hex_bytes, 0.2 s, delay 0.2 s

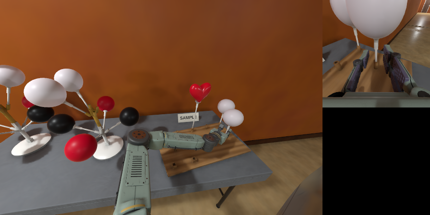R 431 511 538, 76 22 61, 63 0 -78, 34. Base. Camera 640, 0 52 85, 100 0 0

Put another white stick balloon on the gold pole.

8067F88D5800800800B69800800800
